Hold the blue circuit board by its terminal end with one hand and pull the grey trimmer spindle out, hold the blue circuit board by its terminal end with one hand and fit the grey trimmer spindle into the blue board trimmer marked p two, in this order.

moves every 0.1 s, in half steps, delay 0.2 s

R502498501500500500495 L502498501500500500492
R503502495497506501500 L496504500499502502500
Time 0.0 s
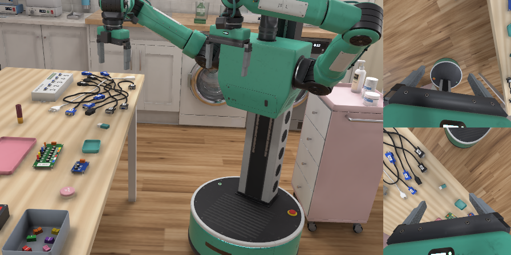C525 R438594581500600500584499445110e438553674 L532579529500600500417500555110e624537524

R502508485493518500495 L484510496499506506491
R498516471489532499500 L467520490499512511500
R495522456485546498495 L448528482498516515492
R492526445481552496500e499502478 L436536479497518517500
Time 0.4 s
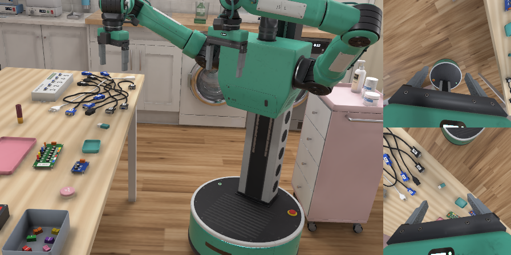C525 R438596579500600496578497438101e438554673 L529581528498600500418498558093e623538524

R493528440480554495495e500500477 L431536479496518516492
R494526439481554494500e500502472 L429534480495518518500
R495524440480552491495e499506469 L429534480495518518492
R494526439479552488500e498508471 L428534477495518518500
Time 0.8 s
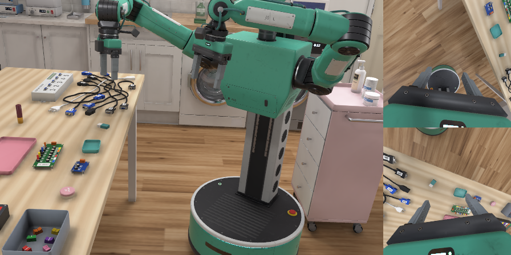C525 R436603565500598482545484412091e438554668 L512589523485599499429490569077e614545520

R492526438479554488496 L427534479495520518492
R494526439480552486500 L427534479492518518500
R495526440479552484495 L427536479492518518491e454534497
R494526439479550484500 L428534477492518518500e455534497
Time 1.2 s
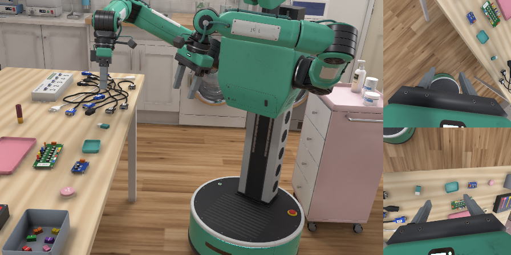C525 R434608554499595470511470405082e438555664 L498596519474597499439485578061e607550519

R494526439479550481495 L430534478490518517492
R494528439480550479500 L430536478490518517500
R493528440479548476496 L429536480490516517492
R494530441479546476500e502512464 L429538480490516517500
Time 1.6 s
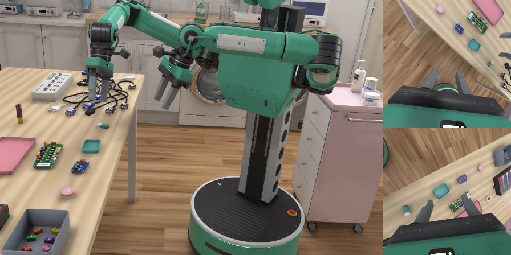C525 R431615539499590456466458416072e437558656 L480605514461592497454483587044e595560518

R495530444478546474495e497526466 L431538479488516516492
R497532445479546472500e491540467 L433540480487516518500
R494536446480546470495 L433542480487516518492
R493538448478544469500 L435544481488516516500
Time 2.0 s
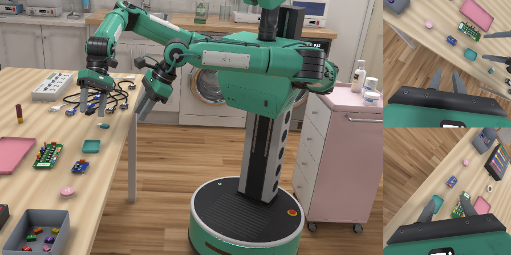C525 R430621528498583445437456436063e437561652 L467612510451587496465485592028e588567518

R496538451478542469500 L437546480488516516500e451552513
R497542457478540466500 L441550482486516517500
R499546462479538465500 L447556484486514517500
R499546469480538463500 L458556485486514517500
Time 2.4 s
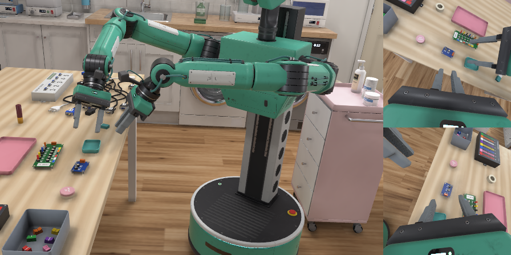C525 R428630517497575434411468467058e436567645 L452623506441580496478489597020e579577520

R500540479479538460500e494536487 L470550492486514517500
R501528489482530467500e493532496 L484536496487510515500
R502518497488520477500e496522495 L496522500490508510500
R504508500493512489500e499510495 L502512501494504506500
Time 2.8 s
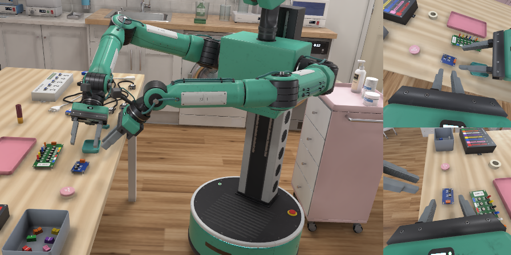C525 R427640511498565424400492496058e435573641 L443634504431572495489497599020e574588521

Re500508493 L503504499
hold
R503498499500500500500
hold
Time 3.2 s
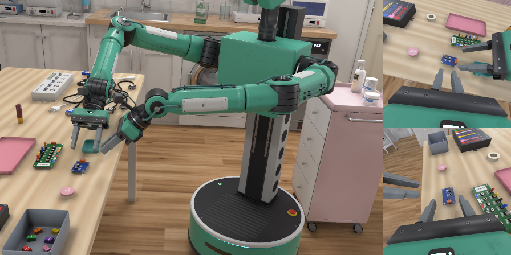C525 R427642511497562421400500504058e435575641 L443637504428570494491500600020e575592520

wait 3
R503496502
R505494503 L506496501
hold
R506496501
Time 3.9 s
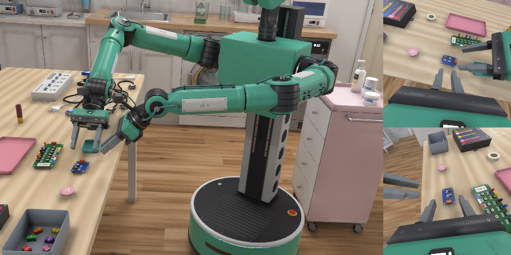C525 R427641511497562421400500504058e435575642 L443637504428570494491500600020e575591520

L503496502
hold
hold
R501500491 L503498502
R500506479
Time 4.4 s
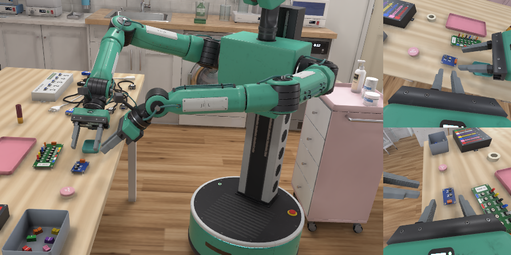C525 R428641511497562421400500504058e435574641 L443637504428570494491500600020e575591520

R501522475
R500532477
R501538487
R503534495
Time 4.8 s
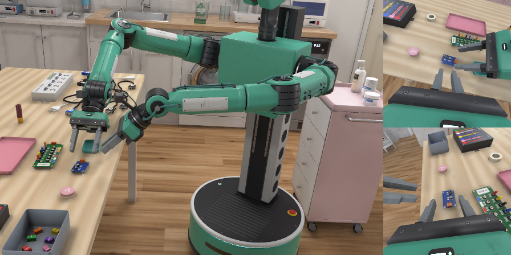C525 R427643507497562421400500504058e435577638 L443637504428570494491500600020e575591520

R503524499
R503516502
hold
hold
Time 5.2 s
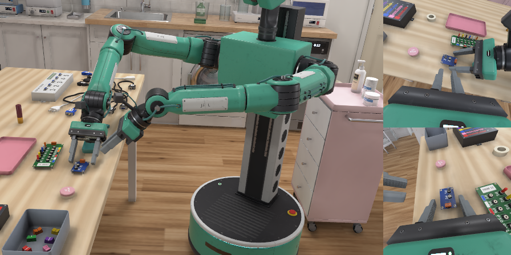C525 R427651505497562421400500504058e436582635 L443637504428570494491500600020e575591520

R503498499
R503498499500498500460
R504498500500498500460
R503498502500500500460
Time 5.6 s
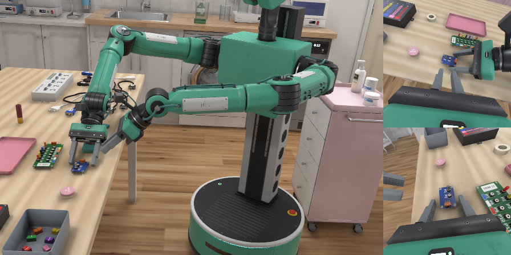C525 R427652505497562421400500503057e435583635 L443637504428570494491500600020e575591520

R503498502500502500490
R503498502500500500490
R503498502499500502490
hold
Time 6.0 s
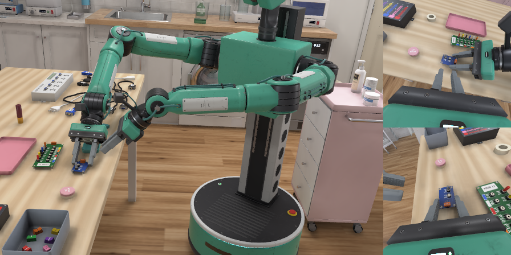C525 R427652505498562421400500503039e435583635 L443637504428570494491500600020e575591520

hold
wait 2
R504494500 L499498502
R506492501502498501500 L495498501
R510488503500492500500 L487498502
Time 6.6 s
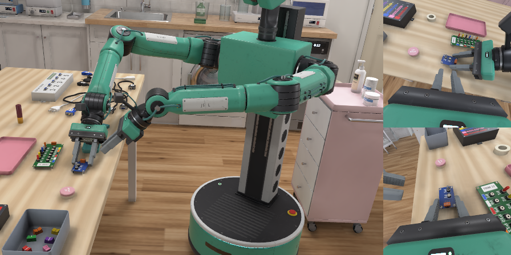C525 R427652505497561421400500504039e436583635 L443637504428570494491500600020e575591520

R514486508500484500500 L485498503
R520492514500472500500 L479500504
R523496516500464500500 L479500504
R523502516499462497500 L480502502
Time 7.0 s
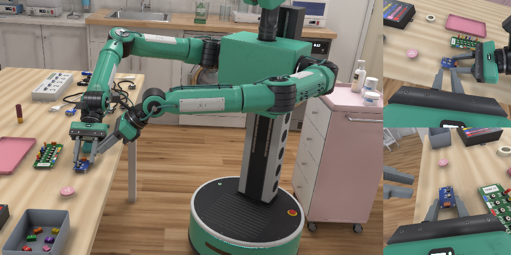C525 R428650506503562421400500495039e433590639 L440637504428570494492500600020e571593523

R521504512498462499500 L483502502
R517508510500470500500 L487504502
R510508506500480500500 L493504500
R508504502500490500500 L499504502
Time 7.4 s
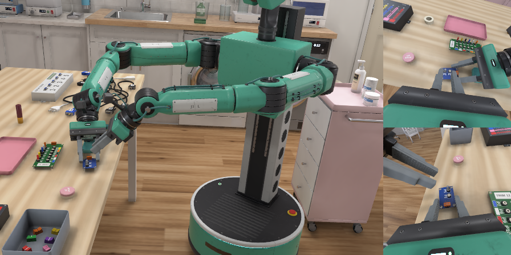C525 R432651509525561425405500469039e432603641 L435638504428570494492500600020e566595527

R503504502
L503500502
hold
L502500501
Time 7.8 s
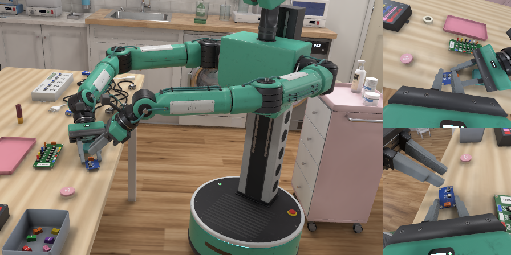C525 R433652509530561427407500463039e432604641 L434639504428570494491500600020e565596528

hold
hold
hold
L498502499
L492510498
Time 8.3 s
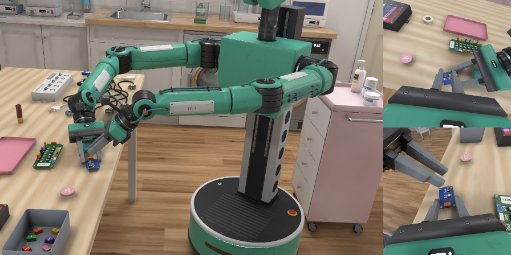C525 R433652509530561427407500463039e432604641 L434639504428570494491500600020e564596528

L492522498500502500500
L496530500
L500530500
R504506500 L502526501
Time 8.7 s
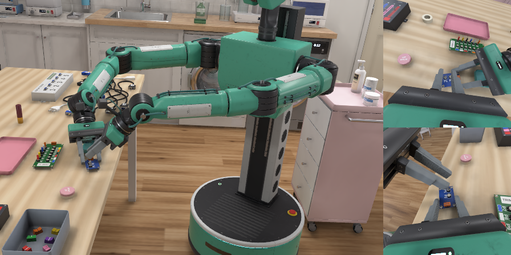C525 R433652509530561427407500463039e432604641 L432644504428570494492500600020e561600531

L503516499500502500500
L503510502
hold
L503500502
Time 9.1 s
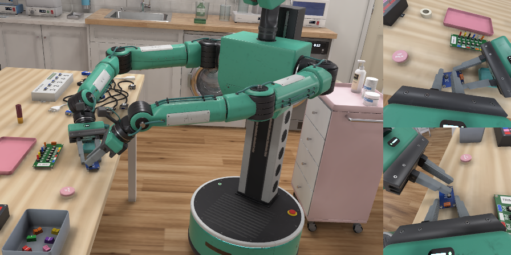C525 R433652509530561427407500463039e432604641 L431648504428570495493500600020e560603532

hold
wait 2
L504496500499500502480
hold
L504498500500500500500
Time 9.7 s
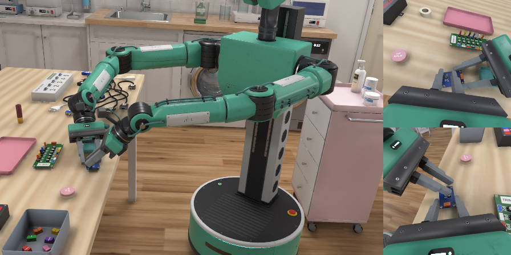C525 R433652509530561427407500463039e432604641 L431648504428570495493500600020e560603532

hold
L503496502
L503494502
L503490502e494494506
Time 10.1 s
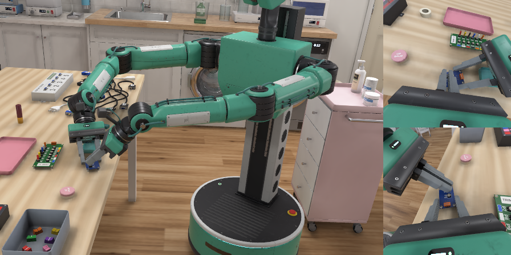C525 R433652509530561427407500463039e432604641 L431648504428570495493500600005e561603532

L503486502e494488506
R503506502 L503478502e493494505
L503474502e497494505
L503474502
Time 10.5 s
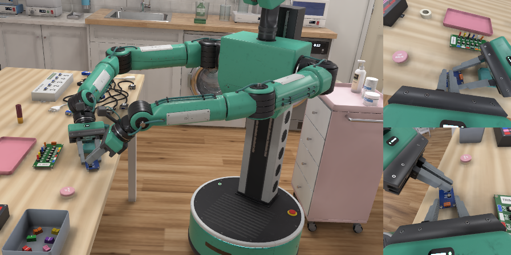C525 R433652509530561426407500463039e432604641 L431646504428569495493500600005e561601532

L501470505
L500478512
L496490519
L496506519
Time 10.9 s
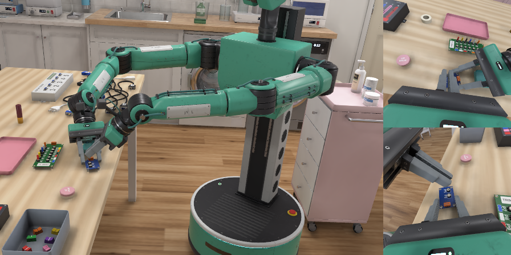C525 R433652509530561426407500463039e432605641 L431641505428570495493500600005e561598532

L498518515
L500522507
L502518504
L503514502
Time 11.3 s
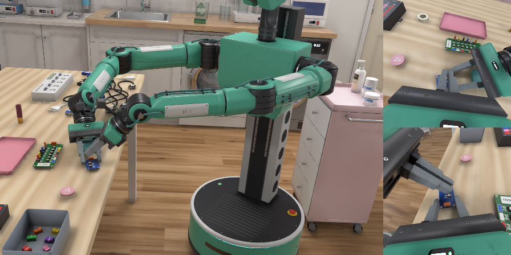C525 R433652509530561426407500463039e432605641 L430644507428570495493500600005e560600532

hold
hold
L503498502
hold
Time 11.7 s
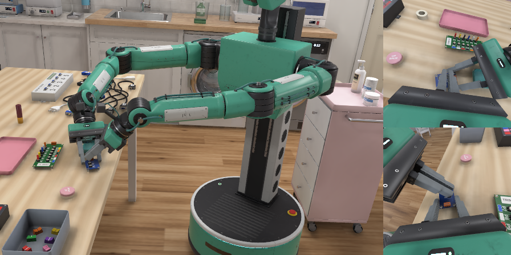C525 R433652509530561427407500463039e432605641 L430646508428570495493500600005e560601532

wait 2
L504502500
L503504502
L503506502
L503508502
L503510502
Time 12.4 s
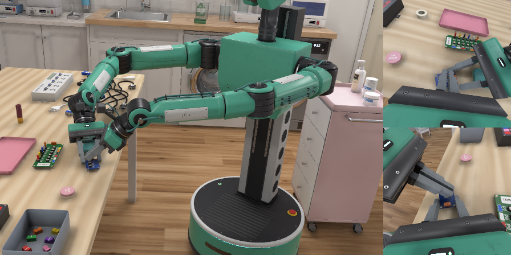C525 R433652509530561427407500463039e432605641 L430647508428569495493500600005e560601532

L504512500
L503514499
L502514501
hold
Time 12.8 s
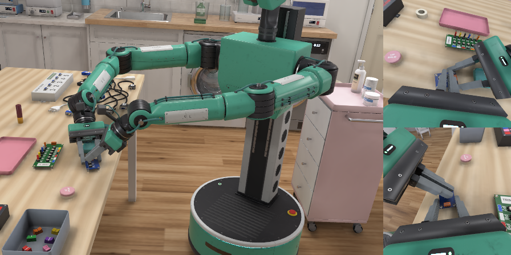C525 R433652509530561427407500463039e432605641 L430648508428569495493500600005e560602532

hold
L504506500
L504502500
hold
hold
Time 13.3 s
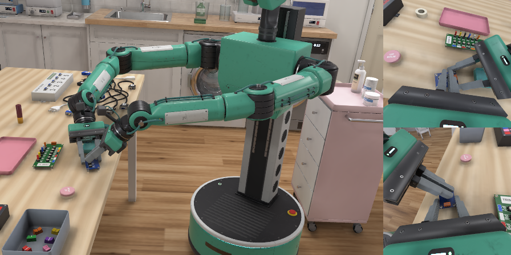C525 R433652509530561427407500463039e432605641 L430648508428569495493500600005e560603532

L503498502500500500500
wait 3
L504498500500500500510
hold
hold
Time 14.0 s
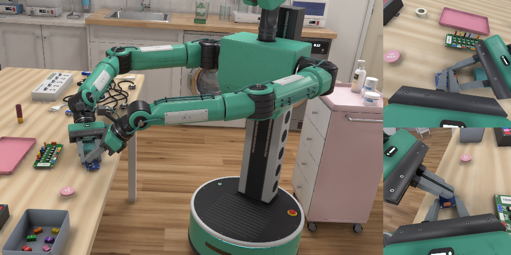C525 R433652509530561427407500463039e432605641 L430648508428569495493500600005e560602532

hold
R504504500502500501519
R504502500 L503494502
R504500500 L503488502
L502480501
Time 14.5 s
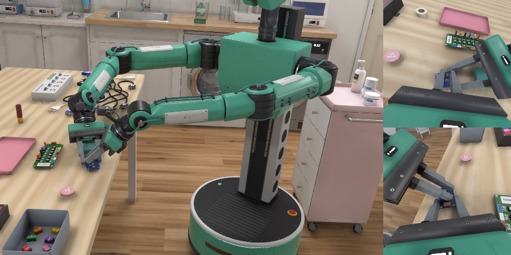C525 R433652509530561427407500462051e432605641 L430648508428569495493500600015e560602532

R502498501 L503472502
R502496501 L506462501
R501490503 L514454496
R499476511 L520446493
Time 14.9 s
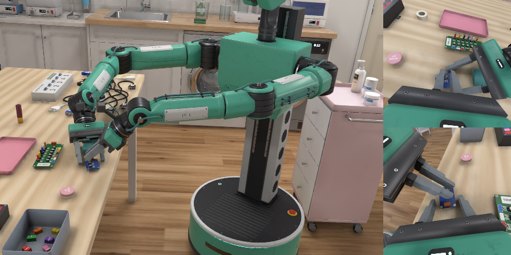C525 R433652509530561427407500462058e432604641 L430644508428569495493500600015e561600532

R494462522 L527440490
R490446533 L532440488e520466481
R489436540 L533444487
R486430540 L533450487
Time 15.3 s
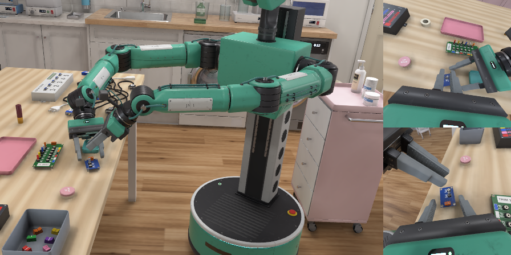C525 R432647512530562427407500463058e431601645 L434633506428569495493500600015e566593527

R488438537 L529460489
R491452527 L520470493
R495470518 L512480495
R499486509
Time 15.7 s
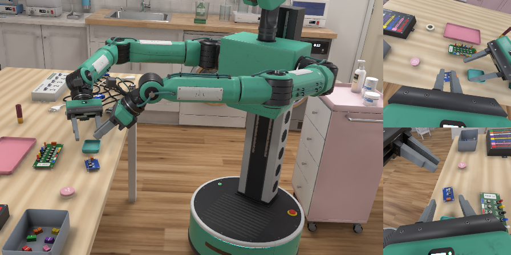C525 R429633521529562427407500463058e429596653 L439624503428569495493500600015e571588524

L504498500
hold
hold
hold
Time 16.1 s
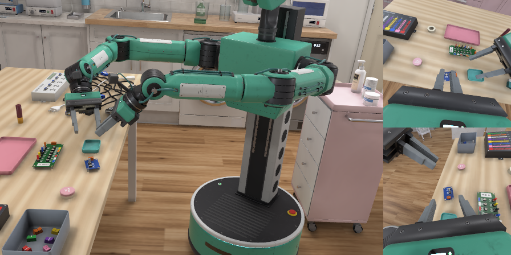C525 R428631522530562427407500463058e429595654 L440622502428569495493500600015e572587523

hold
hold
hold
hold
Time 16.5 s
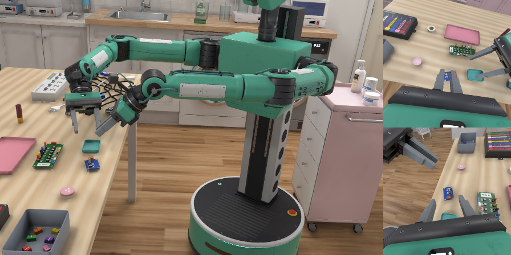C525 R428631522530562427407500463058e429595654 L440622502428569495493500600015e572587523

hold
hold
hold
hold
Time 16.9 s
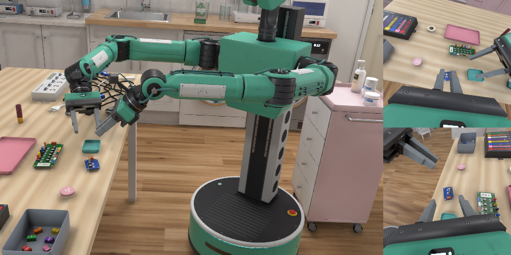C525 R428631522530562427407500463058e429595654 L440622502428569495493500600015e572587523

done
